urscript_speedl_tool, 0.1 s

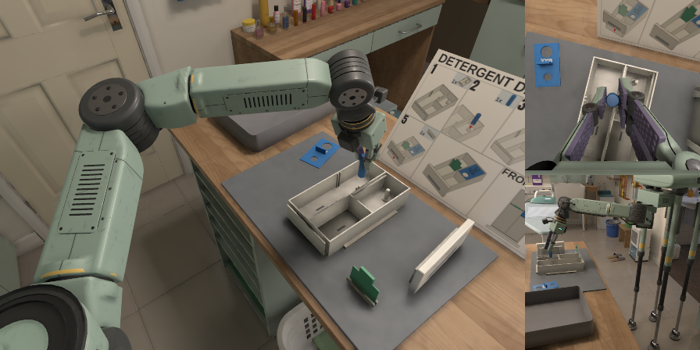R 183 487 536, 29 91 29, 73 -1 -69, 17. Camera 1429, -6 70 71, 100 8 0

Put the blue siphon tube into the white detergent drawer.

speedl(in_tool([0.067, 0.143, 0.064, -0.08, 0.00, 0.23]), a=5)
rq_move(255)
